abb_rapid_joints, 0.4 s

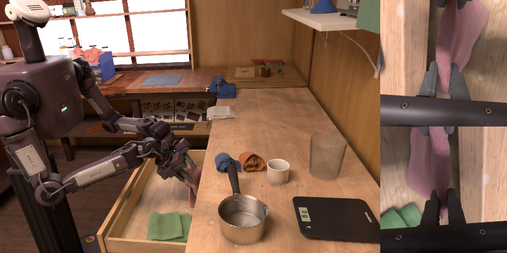R joints 12 7 -31 95 3 -66 -61, 583 -40 855, 60 13 -79, 80 -2 60, 10. L joints 15 13 -31 95 -15 -65 -44, 586 51 855, 59 -15 -79, -80 2 -60, 15. Torso joints 753. Base. Camera 752 -954 1514, -14 90 -42, 99 12 -7
T_ROB_R: MoveAbsJ [12.1,7.0,-31.2,95.5,2.5,-66.4,-60.6], vmax, fine, tool0;
T_ROB_R: g_MoveTo 9.8;
T_ROB_L: MoveAbsJ [15.4,12.9,-31.2,95.4,-14.9,-64.9,-43.7], vmax, fine, tool0;
T_ROB_L: g_MoveTo 15.2;
Set_torso [753.0];
Set_base [0.0,0.0,0.0];

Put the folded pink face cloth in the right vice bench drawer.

T_ROB_R: MoveAbsJ [8.8,9.4,-33.3,98.3,4.1,-65.4,-59.8], vmax, fine, tool0;
T_ROB_R: g_MoveTo 5.5;
T_ROB_L: MoveAbsJ [12.6,16.0,-34.5,98.4,-11.8,-63.9,-42.7], vmax, fine, tool0;
T_ROB_L: g_MoveTo 8.9;
Set_base [0.0,0.2,0.0];
